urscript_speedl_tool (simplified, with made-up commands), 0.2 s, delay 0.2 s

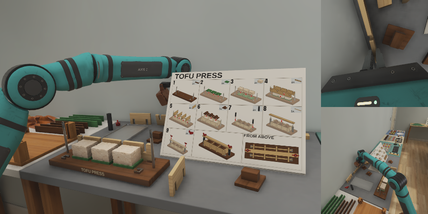R 91 275 1037, 10 97 24, -39 26 -88, 10. Base. Camera 1185, -2 22 98, 100 7 0

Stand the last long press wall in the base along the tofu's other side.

speedl(in_tool([-0.030, 0.002, -0.088, 0.00, 0.00, 0.00]), a=5)
rq_move(253)
set_base([0.000, 0.000, 0.00])
